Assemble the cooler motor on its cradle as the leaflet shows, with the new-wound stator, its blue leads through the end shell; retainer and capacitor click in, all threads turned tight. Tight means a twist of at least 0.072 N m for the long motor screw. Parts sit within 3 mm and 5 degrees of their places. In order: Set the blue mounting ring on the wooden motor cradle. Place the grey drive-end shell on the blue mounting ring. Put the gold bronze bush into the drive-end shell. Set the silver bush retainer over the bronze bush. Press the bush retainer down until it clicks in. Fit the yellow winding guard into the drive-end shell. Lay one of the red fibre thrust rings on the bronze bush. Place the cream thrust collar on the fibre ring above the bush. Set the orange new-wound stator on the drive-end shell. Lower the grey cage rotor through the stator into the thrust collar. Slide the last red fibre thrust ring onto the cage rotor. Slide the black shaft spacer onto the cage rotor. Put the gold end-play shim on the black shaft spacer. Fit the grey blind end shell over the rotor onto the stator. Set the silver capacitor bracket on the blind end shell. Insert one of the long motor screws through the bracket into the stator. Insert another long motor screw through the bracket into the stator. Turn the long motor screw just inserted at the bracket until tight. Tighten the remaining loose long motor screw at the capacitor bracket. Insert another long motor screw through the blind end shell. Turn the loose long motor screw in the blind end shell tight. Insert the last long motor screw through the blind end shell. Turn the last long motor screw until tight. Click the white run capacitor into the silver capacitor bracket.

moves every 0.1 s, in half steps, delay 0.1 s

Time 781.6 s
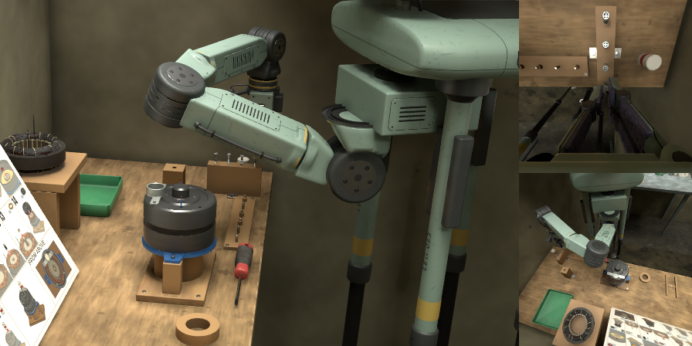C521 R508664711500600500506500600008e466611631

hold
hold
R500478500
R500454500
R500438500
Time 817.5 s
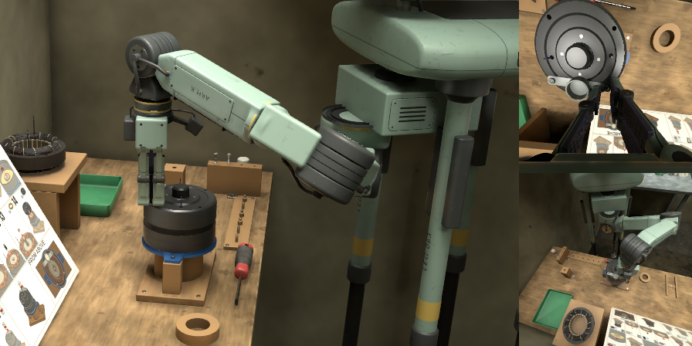C521 R461646596500600500516500401014e534611550

R500502494500396500500
R503502494500398500500e517476508
R505502494500396500500e513488504
R504502496500398500500e508498500
R506502497500400500500e501504499
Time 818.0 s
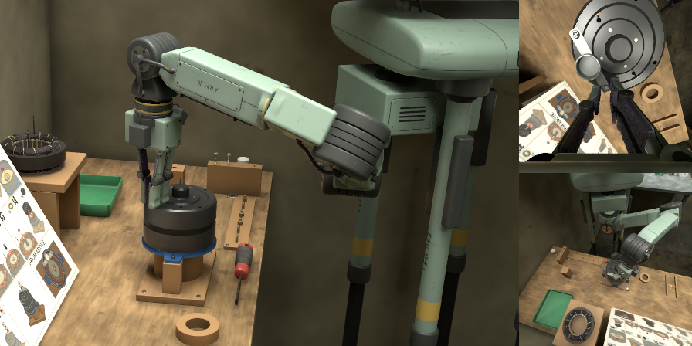C521 R461646595500600500590500457014e539603553

R504502498500400500500e506500500
R506500500499398499500e504502498
R507500501499404499500e506494503
R501502501500442500500
R500502500500480500500
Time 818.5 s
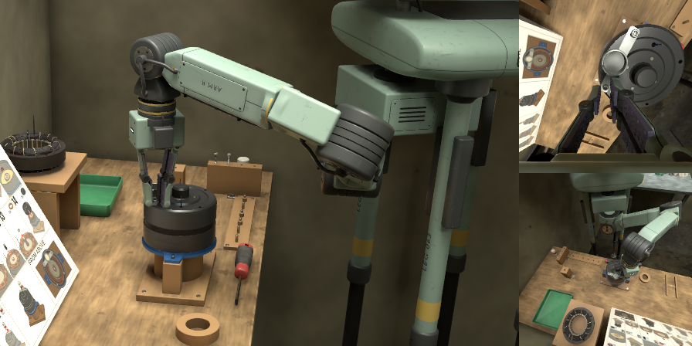C521 R463646594500600500591499543014e541603553

R500502500
hold
R500502500499502501493
hold
R500502500500500500500
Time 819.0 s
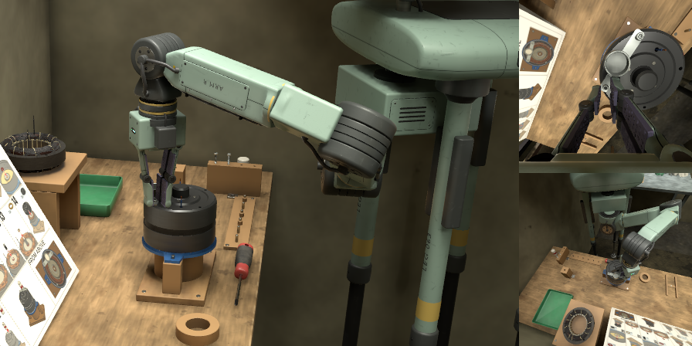C521 R463646595500600500589500546012e541602553

hold
hold
R500502500500502500497
R500502500500508500500
R497502500500542500500
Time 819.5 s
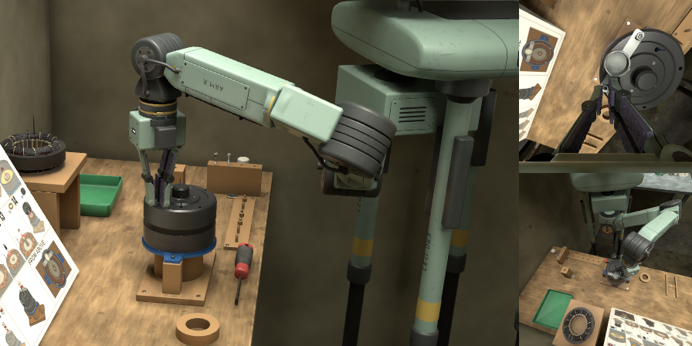C521 R463646595500600500589500545008e542602553

R496502499500580500500
R493502499500600500500
R494502500500602500500e473538488
R493502502500604500500e484514496
R494502503500602500500e490508499
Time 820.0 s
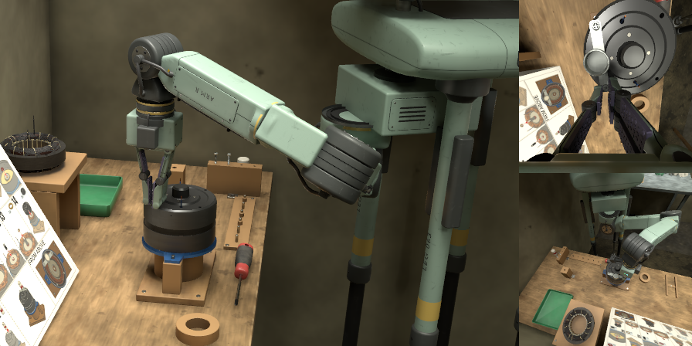C521 R462646594500600500596500470008e536611550

R494502503500602500500e494504500
R496502504500602500500e497496503
R496502504500600500500e497500500
R497502506500600500500e494502500
R497502506500604500500e493506499
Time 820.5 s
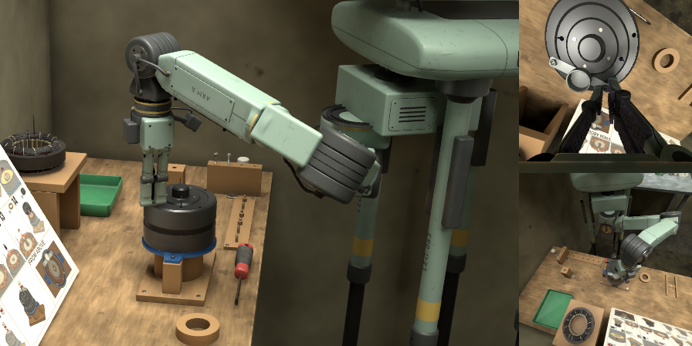C521 R461646595500600500531500405008e534611550

R500502506500596500500
R500502503500558500500
R500502500500522500500
hold
hold
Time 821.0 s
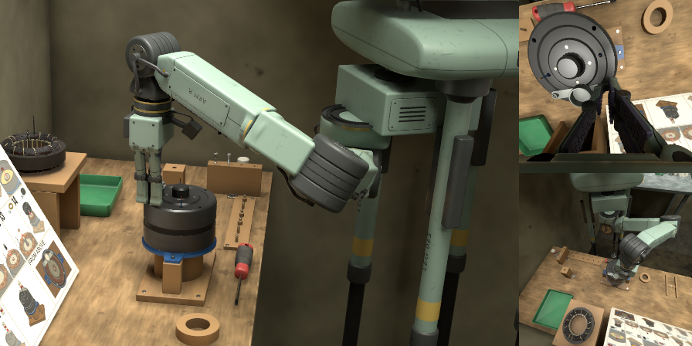C521 R461646596500600500476500403008e532614550

R500502500500500500506
hold
hold
R500502500
R500502500500476500500
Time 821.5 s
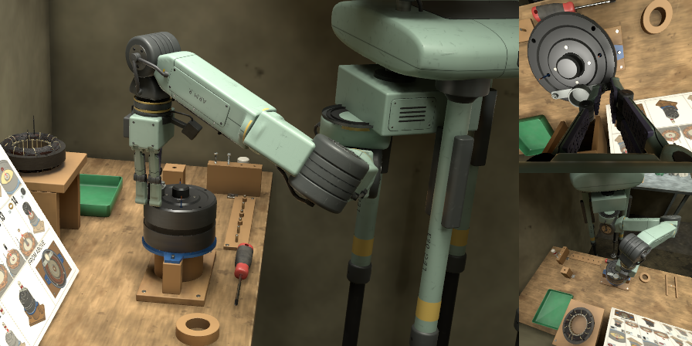C521 R461646596500600500476500403013e532614550

R500502497500436500500e520466508
R498502496500406500500
R498502493500396500500
R501502493501398501500
R503502494500398500500e520476508
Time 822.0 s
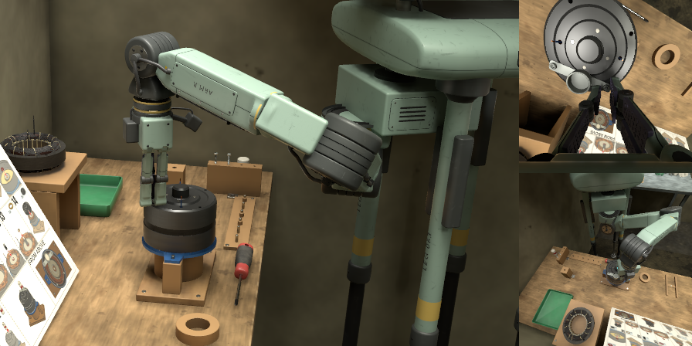C521 R461646595500600500543500410014e536606552

R504502496500396500500e513484507
R504502496499398501500e508498500
R504502496500400500500e506502497
R506502497500398500500e506498500
R506502500500398500500e504502498
